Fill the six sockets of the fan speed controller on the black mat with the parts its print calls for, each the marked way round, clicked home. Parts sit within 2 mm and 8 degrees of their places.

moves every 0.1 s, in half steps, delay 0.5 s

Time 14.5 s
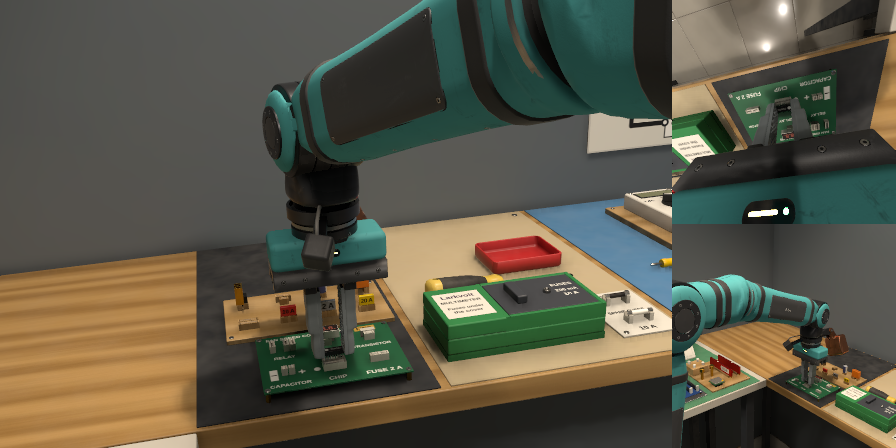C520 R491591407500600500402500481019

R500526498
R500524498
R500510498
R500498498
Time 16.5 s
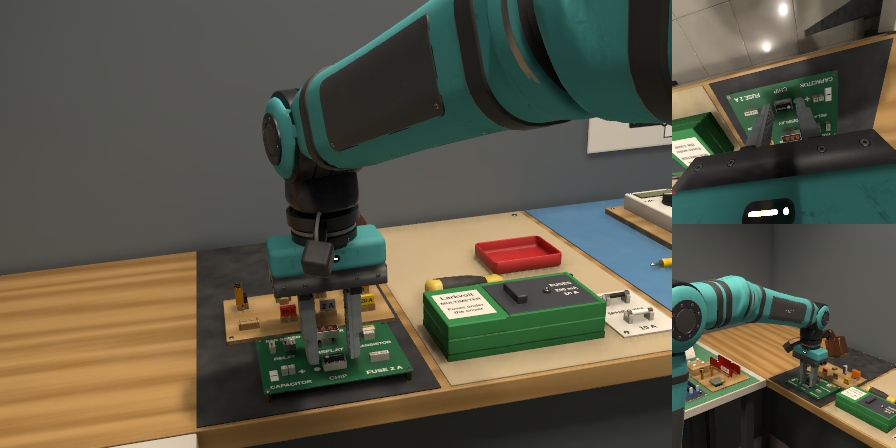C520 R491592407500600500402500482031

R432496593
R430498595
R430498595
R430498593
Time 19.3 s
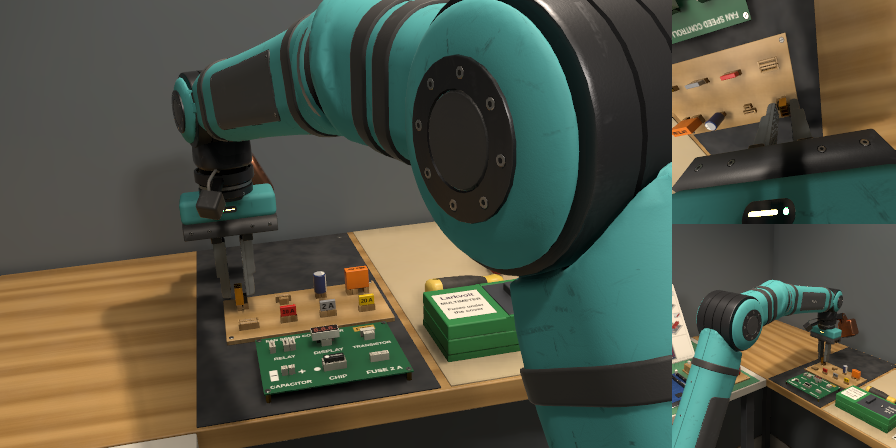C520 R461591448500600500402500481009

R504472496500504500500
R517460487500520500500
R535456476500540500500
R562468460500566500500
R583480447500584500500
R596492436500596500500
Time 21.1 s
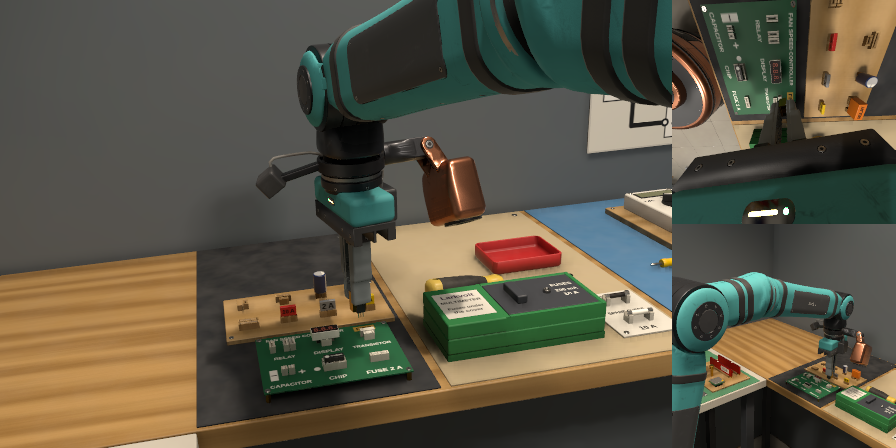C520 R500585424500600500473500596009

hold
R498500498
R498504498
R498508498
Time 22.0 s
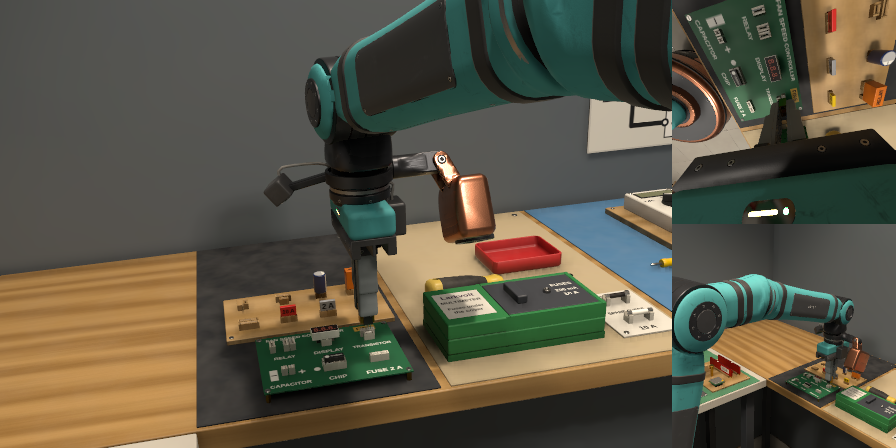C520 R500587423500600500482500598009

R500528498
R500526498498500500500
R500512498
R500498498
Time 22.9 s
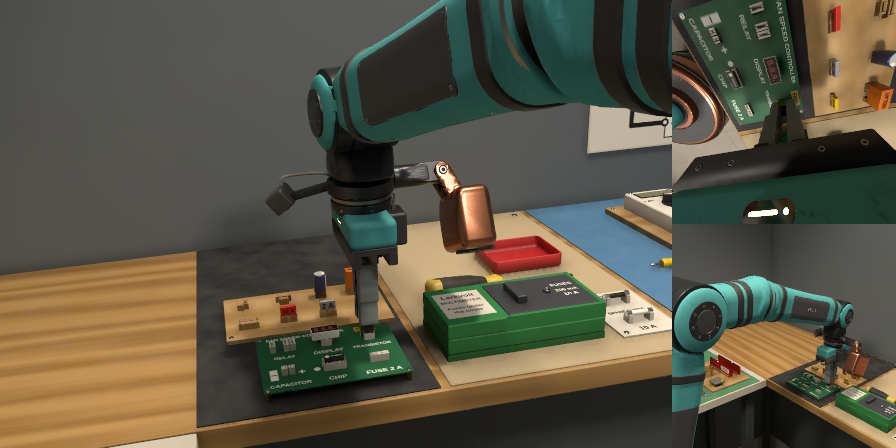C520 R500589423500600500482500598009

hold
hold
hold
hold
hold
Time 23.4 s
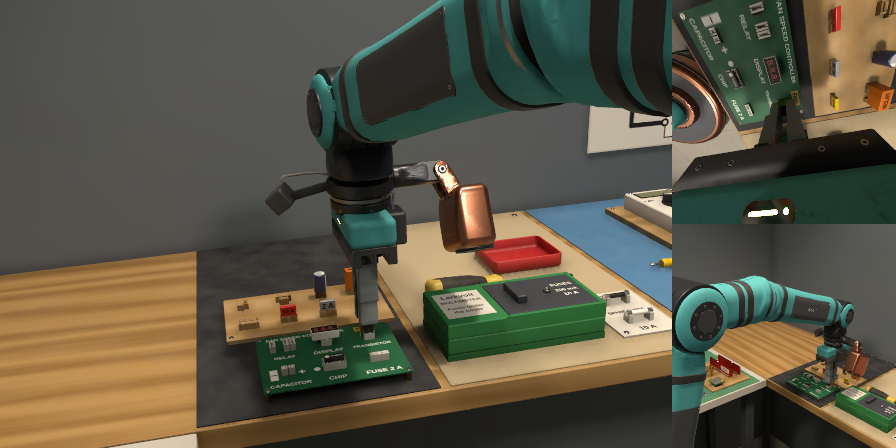C520 R500589423500600500482500598011

R500482498
R498466500
R491452513
R480450527
R463464552
R450486569500498500497
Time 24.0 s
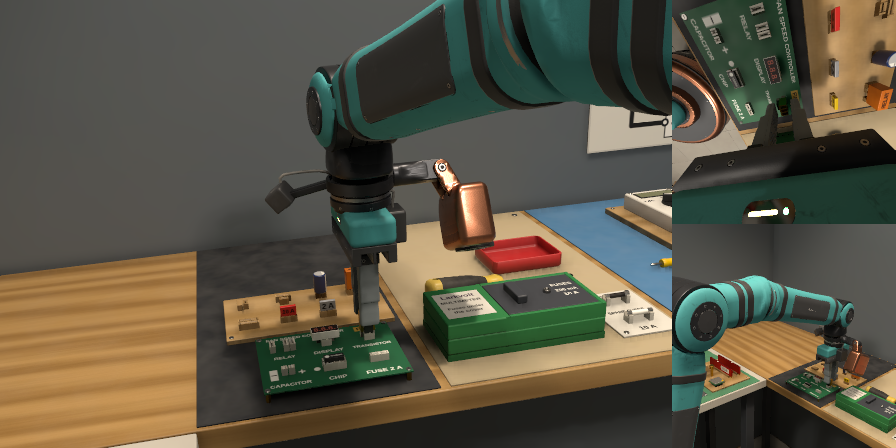C520 R500589423500600499482501598020

R451512571
R458534561
R474538538
R485536517
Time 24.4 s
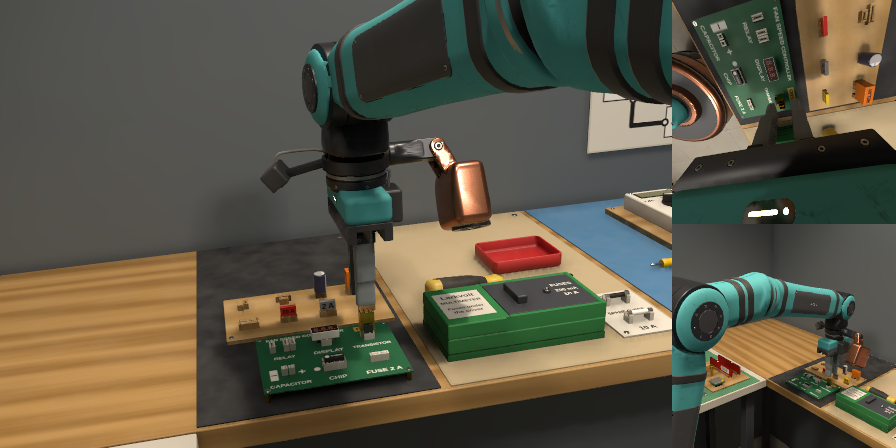C520 R498582426500600499482500598020

R494522504
hold
hold
R500500498
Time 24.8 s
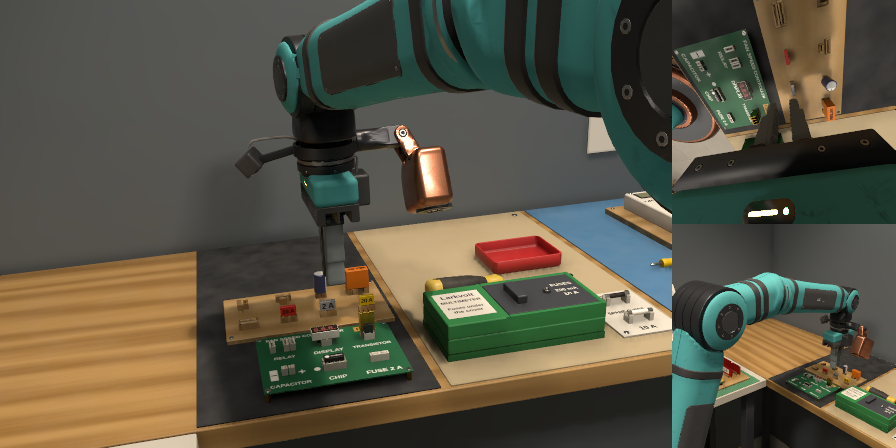C520 R490584438500600499481501598017

hold
hold
hold
R500506498
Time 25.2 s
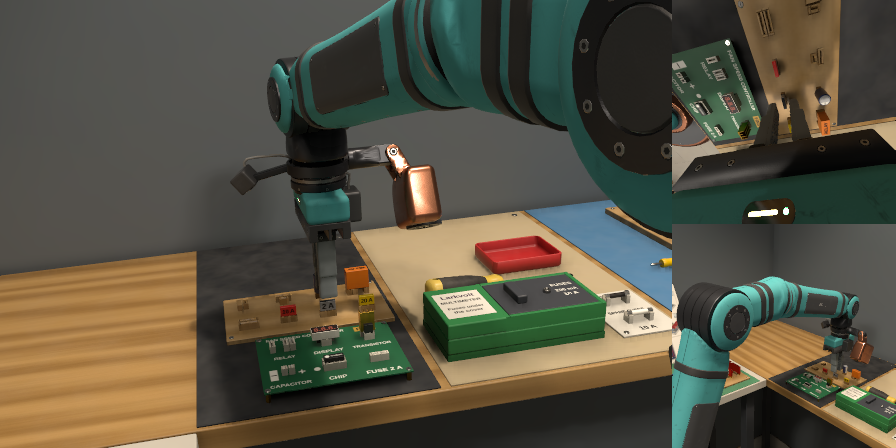C520 R489588439500600499481501598017

R502516498502500500500
R502520498
R500518498
R500510498
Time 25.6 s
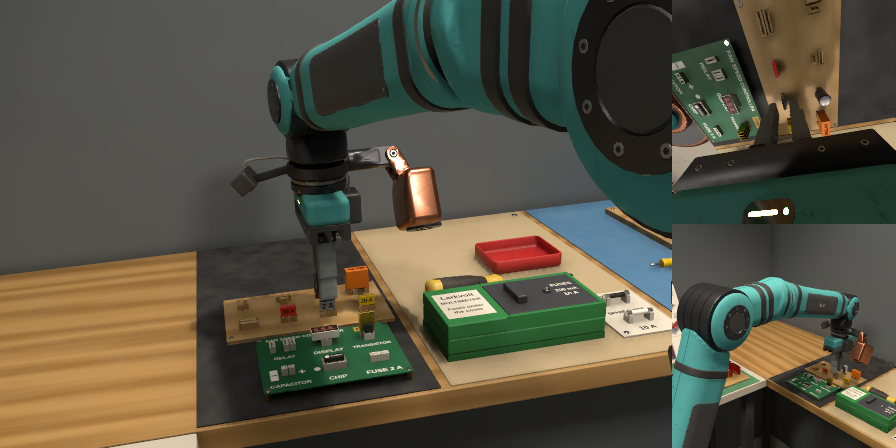C520 R489589439500600499481501598017

R500508498
hold
R500500498
hold
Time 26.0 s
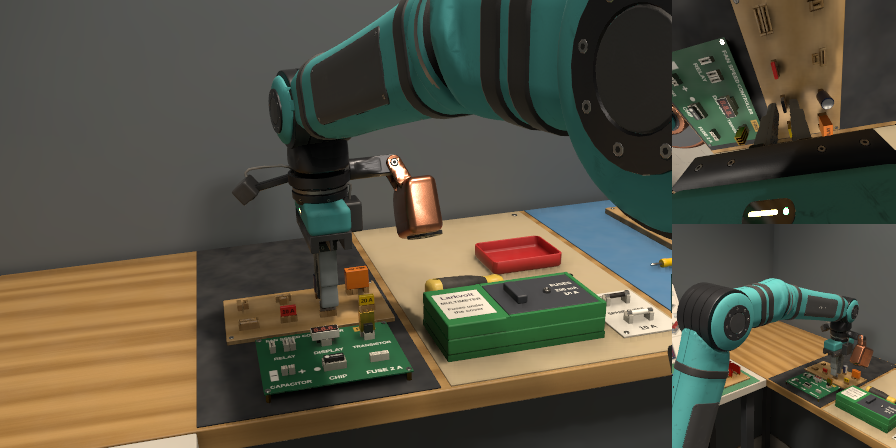C520 R489592439500600500481500598017

R500498498500500500483
hold
hold
hold
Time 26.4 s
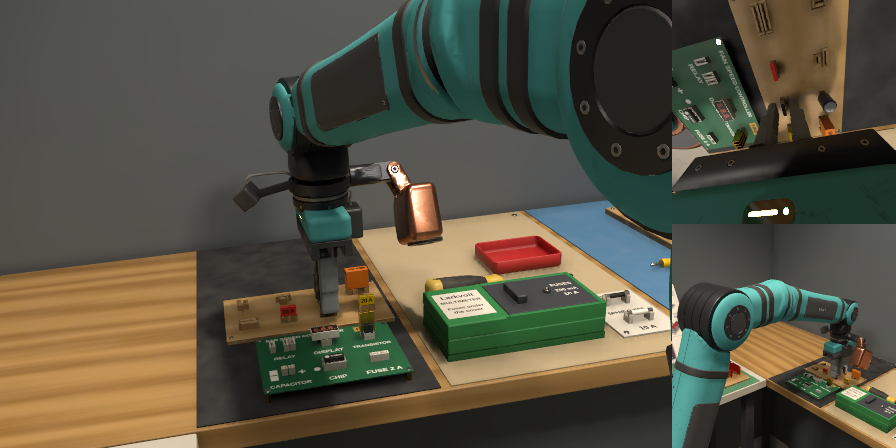C520 R489593439500600500481500598017

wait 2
R500484498
R500470496
R505450486
R512440471
R526446442
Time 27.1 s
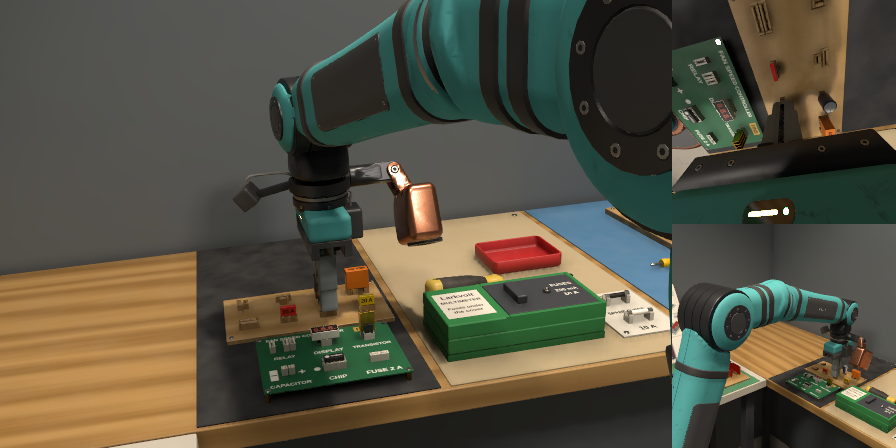C520 R489593439500600500481500598003

R539460415
R545478395
R549490391
R545508397
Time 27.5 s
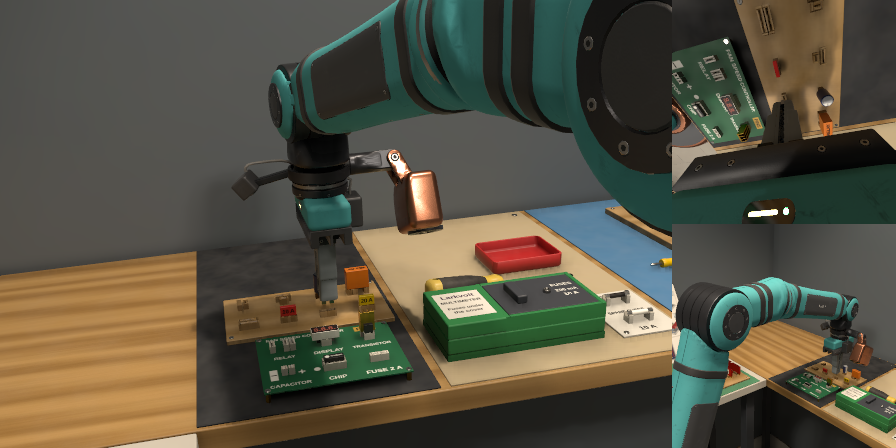C520 R490587438500600500481500598003

R540522411
R528532438
R516532465
R505524486
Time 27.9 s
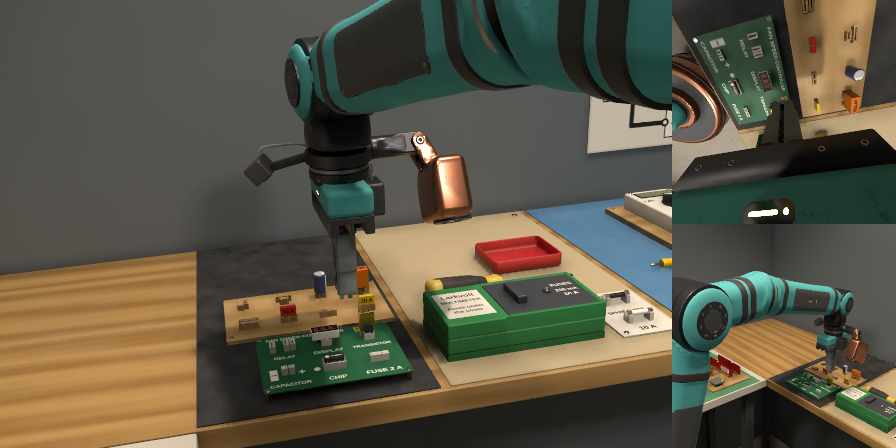C520 R497582422500600500481499598003

R502514494
R500504498500502500500
hold
hold
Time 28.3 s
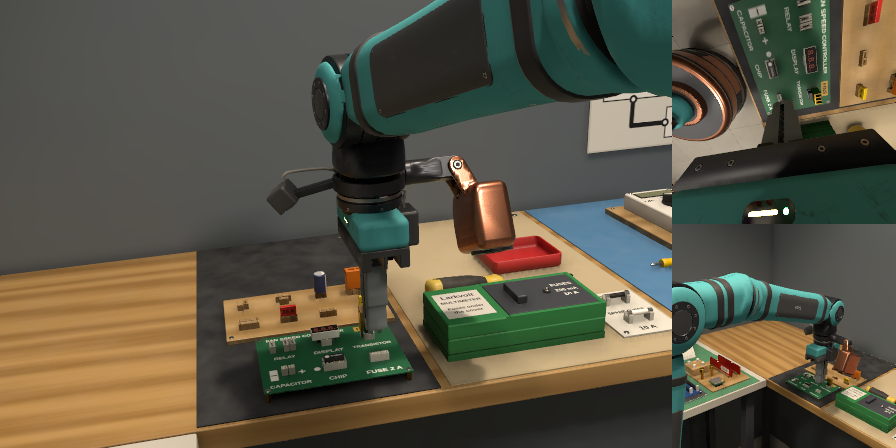C520 R503587410500600500481500598003

hold
R502500498
R502504498
R500508498
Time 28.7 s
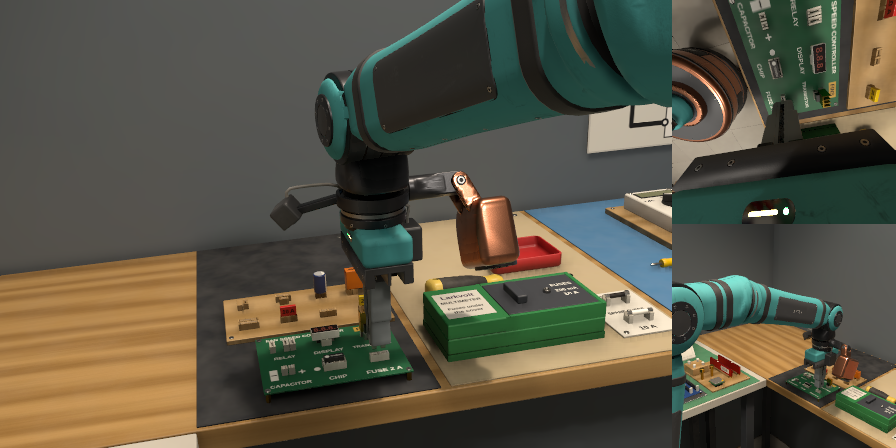C520 R503589410500600500482500598003

R500512498
R500516498
R500522498
R500530498
R500534498
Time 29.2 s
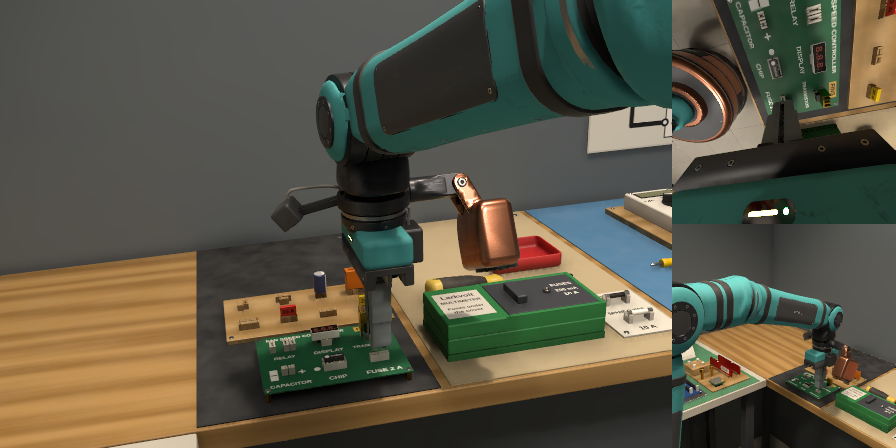C520 R503590410500600500482500598003

R500530498
R500526498
R500512498
R500498498
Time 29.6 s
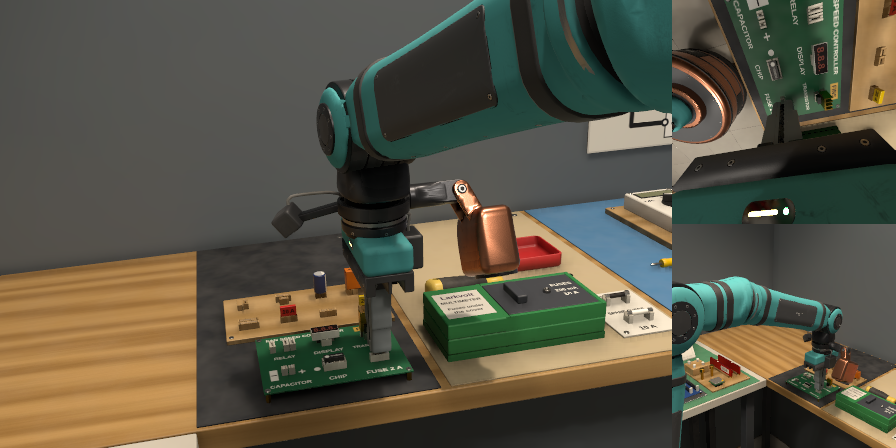C520 R503591410500600500482499598003

R500494498
hold
hold
hold
R500494498500500500512
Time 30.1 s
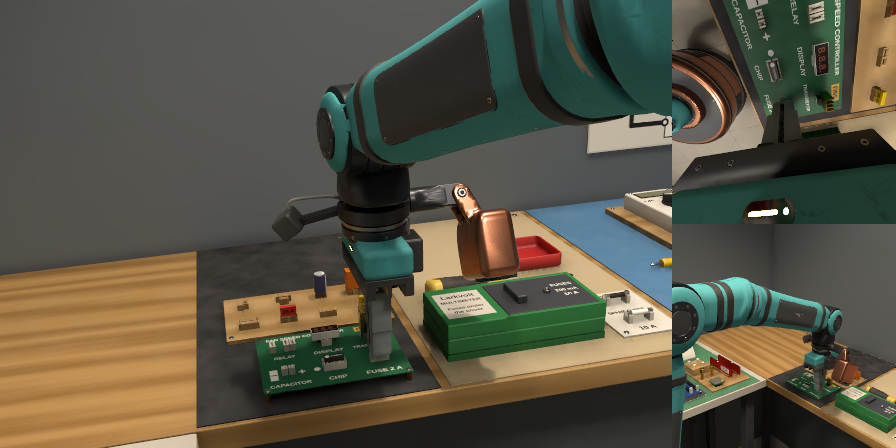C520 R503592410500600500482500598003

hold
hold
hold
hold
hold
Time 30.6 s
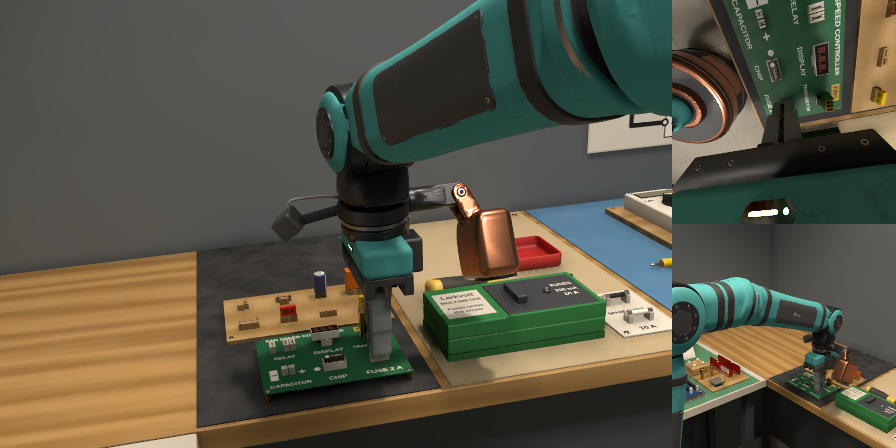C520 R503592410500600500482500598005

R502482498
R500468502
R498458526
R494462559
R490476595
R490488617500498500509
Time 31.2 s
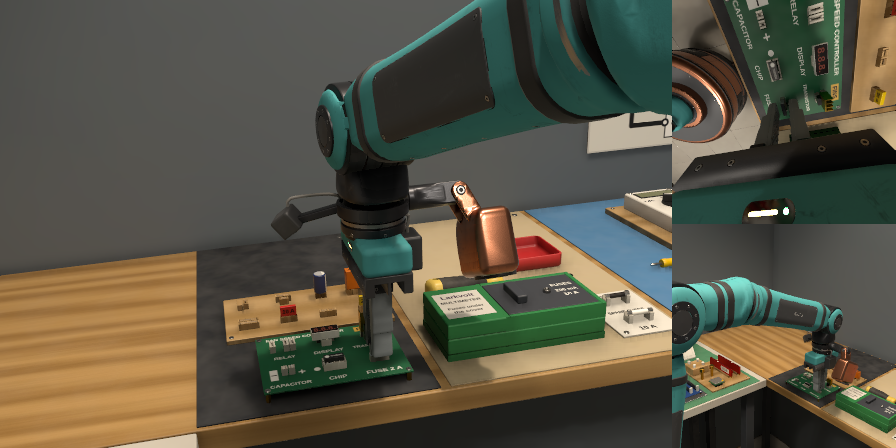C520 R503591410500600500482500598015

R488496629
R488498631
R488498629
R488498619
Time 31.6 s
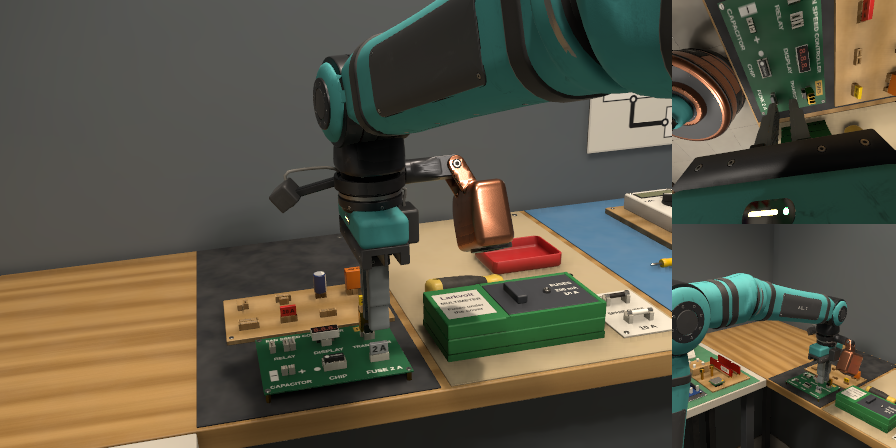C520 R502585418500600500482500598015

R490500595
R492502565
R496502532
R499502512
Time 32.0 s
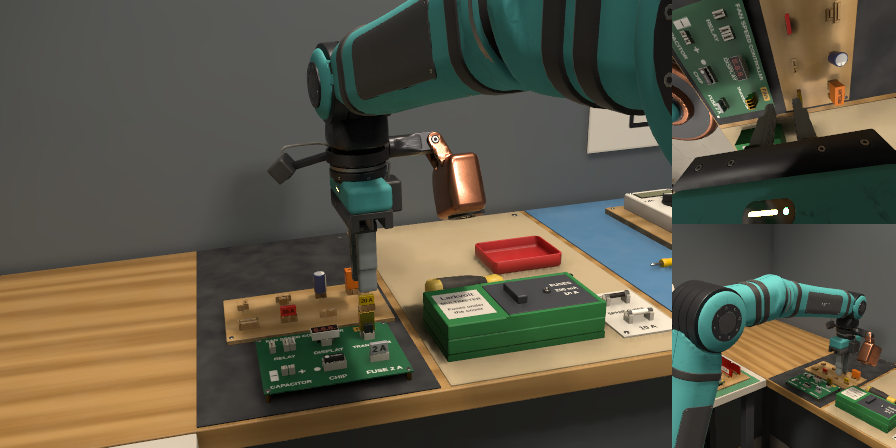C520 R500584441500600499481501598024

hold
hold
hold
R500510496502500500500
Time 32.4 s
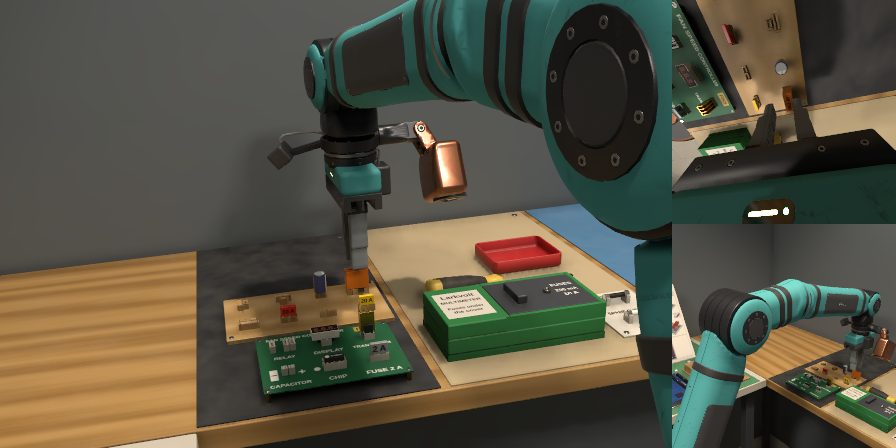C520 R498585454500600499481501598024

R498522496
R498528496
R498526498
R500516498
R500510498
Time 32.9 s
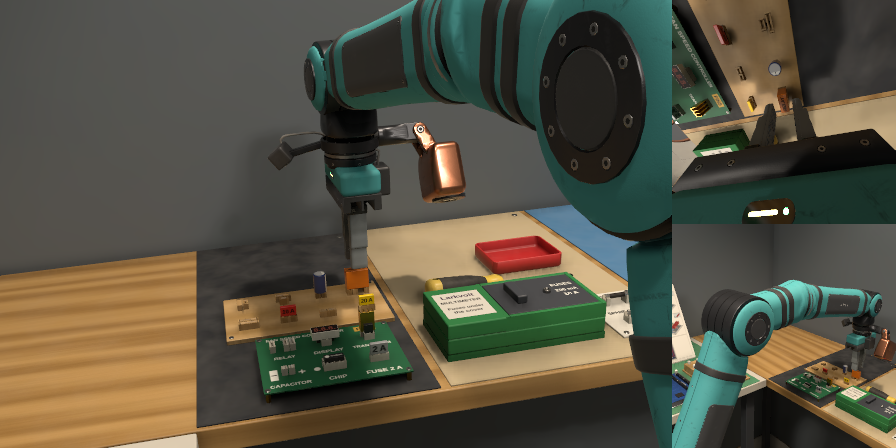C520 R498586455500600499481500598024

hold
hold
hold
R500498496500500500476
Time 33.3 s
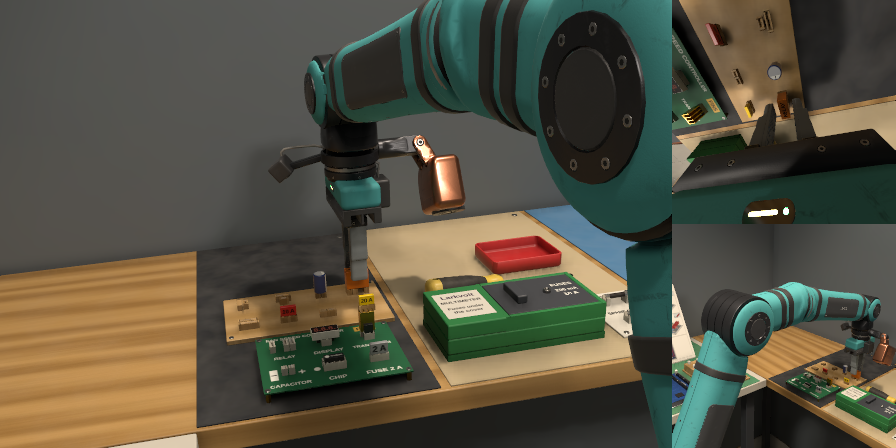C520 R498591455500600500481500598024

hold
hold
R500496498
hold
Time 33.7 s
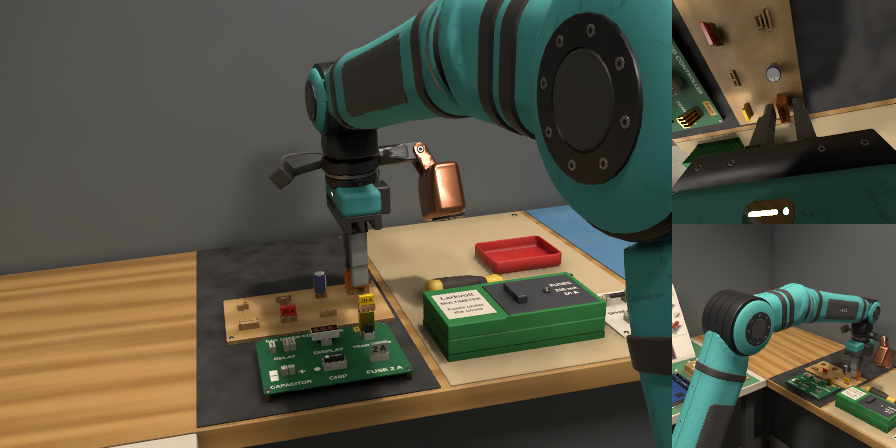C520 R498592455500600500481500598024

hold
R500484498
R500472496500496500500
R497464492500480500500
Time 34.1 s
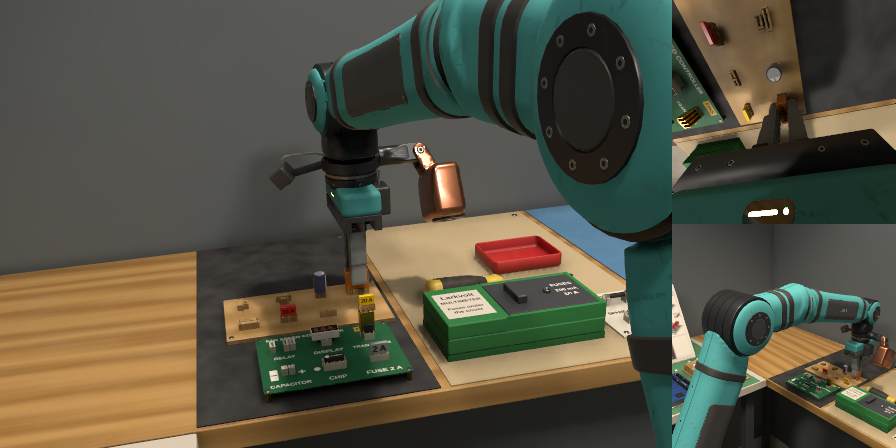C520 R498592455500600500481500598011

R493464486500456500500
R484472475500428500500
R475478460500404500500
R469488448502392500500
R466492442502388500500
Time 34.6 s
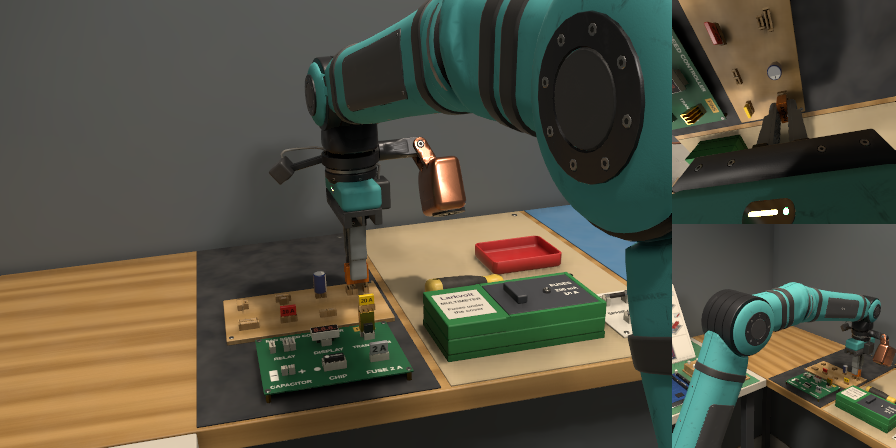C520 R498589454500600500478500597011

R466496440500386500500
R466496440500386500500
R466498440500386500500
R466496440500386502500
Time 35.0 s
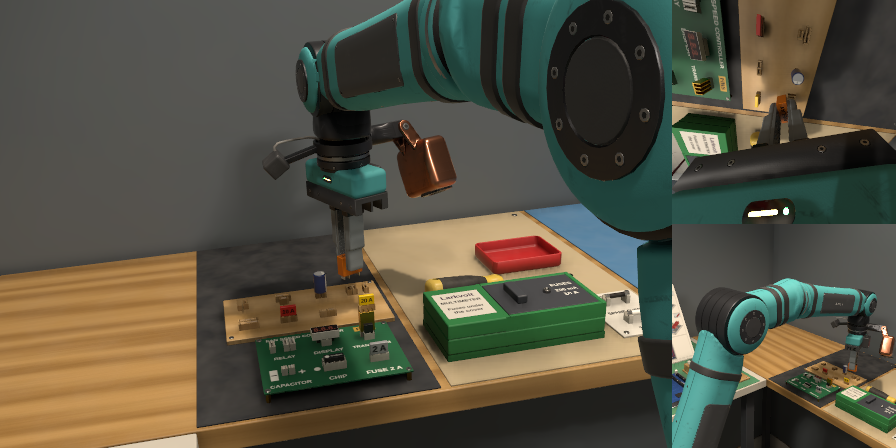C520 R495585449500600500433500574011

R466498440500386502500
R466496440500386500500
R466498440500386500500
R466496442500386500500
